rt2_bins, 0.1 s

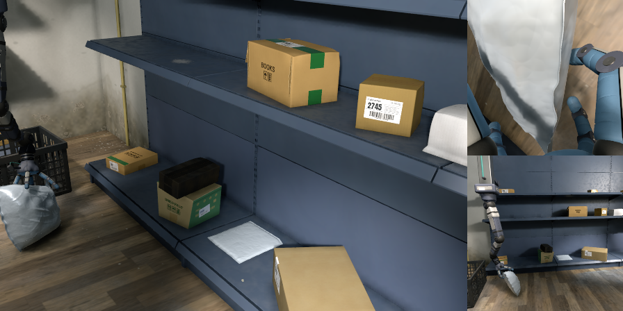R 21 -96 196, -16 -50 -85, 27 81 -52, 150, tips 0 -115 127, 44 0 147, 0 59 147, -115 0 128. Base. Camera -409 -2281 1217, 54 75 -38, 82 -58 1

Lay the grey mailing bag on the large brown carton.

0 126 126 126 133 129 130 0 128 128 128 128 128 128 128 128 128 128 128 128 128 128 128
